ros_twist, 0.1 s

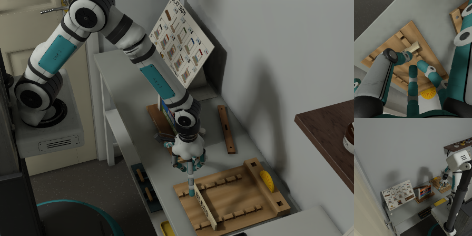R 478 -221 125, 8 1 -100, 100 6 8, 15, tips 0 -15 147, 109 -35 132, 9 13 146, -9 12 146, -113 -37 129. Base. Camera 55 -1212 1360, 26 68 -69, 95 -32 4

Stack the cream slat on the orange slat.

twist: {linear: {x: 0.062, y: -0.203, z: -0.094}, angular: {x: -0.01, y: 0.15, z: 0.00}}
gripper: {position: 0.015}
thumb: {thumb_x: 0.000, thumb_y: 0.000, thumb_z: 0.000}
index: {index_x: 0.000, index_y: 0.000, index_z: 0.000}
middle: {middle_x: 0.000, middle_y: 0.000, middle_z: 0.000}
ring: {ring_x: 0.000, ring_y: 0.000, ring_z: 0.000}
little: {little_x: 0.000, little_y: 0.000, little_z: 0.000}
cmd_vel: {linear: {x: 0.000, y: 0.000}, angular: {z: 0.00}}
